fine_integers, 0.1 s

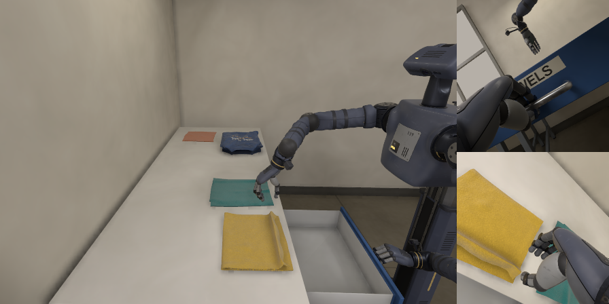R 610 -5 920, -21 1 -98, 98 -3 -21, 40, tips 15 19 124, 21 74 125, 4 74 125, -12 74 122, -27 77 109. L 187 93 684, 77 -17 -62, -62 5 -79, 0, tips 16 -43 122, 22 -53 124, 4 -47 122, -12 -48 120, -28 -57 109. Base. Camera 777 900 1487, 0 -93 -38, -100 0 0
60966,-461,92028,-21409,-20748,2216,3973,1506,1930,12440,2101,7404,12546,416,7403,12510,-1221,7439,12197,-2732,7693,10904,18681,9304,68441,-15998,18343,-9551,0,1554,-4277,12163,2167,-5281,12388,384,-4739,12200,-1238,-4846,11979,-2848,-5668,10949,0,0,0

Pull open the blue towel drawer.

60893,-500,92094,-21412,-20752,2201,3992,1517,1911,12442,2098,7410,12544,419,7409,12507,-1218,7446,12193,-2726,7712,10903,17918,9146,68938,-16020,18280,-9635,0,2143,-7770,9991,1931,-3363,11381,523,-4321,11896,-1196,-4640,11877,-2718,-5385,10863,7,0,-1
